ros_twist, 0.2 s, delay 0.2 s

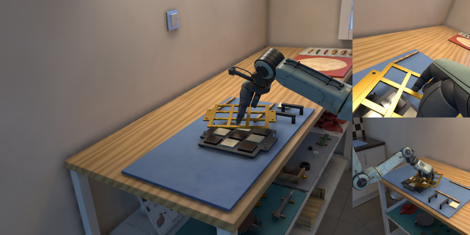R 621 -106 86, 31 14 -94, 40 -91 0, 43, tips 19 14 149, 18 99 150, 8 54 76, -14 52 68. Camera 101 884 559, 58 -71 -39, -79 -60 -9

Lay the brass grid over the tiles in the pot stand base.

twist: {linear: {x: -0.034, y: 0.083, z: -0.016}, angular: {x: -0.01, y: -0.01, z: -0.51}}
gripper: {position: 0.028}
thumb: {thumb_x: 0.000, thumb_y: 0.000, thumb_z: 0.000}
index: {index_x: 0.000, index_y: 0.000, index_z: 0.000}
middle: {middle_x: 0.000, middle_y: 0.000, middle_z: 0.000}
ring: {ring_x: 0.000, ring_y: 0.000, ring_z: 0.000}
